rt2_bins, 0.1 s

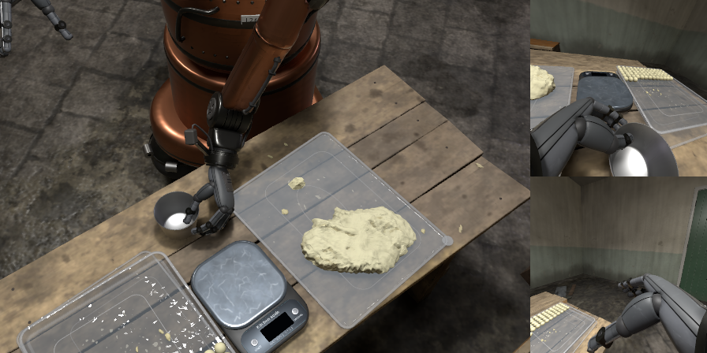R 488 -232 359, 65 48 -60, 73 -63 28, 81, tips 13 -10 103, 18 89 104, 3 90 105, -11 90 102. L 596 12 49, 57 -61 -55, -63 -76 19, 12, tips 12 -27 105, 18 -52 106, 3 -51 106, -10 -52 102. Camera 1110 201 988, -56 -7 -82, -15 99 2

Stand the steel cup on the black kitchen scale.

0 128 128 128 128 128 128 0 128 128 128 128 128 128 128 128 128 128 128 128 128 128 128 128 128 128 246 128 126 128 128 130 128 128 129 128 128 130 128
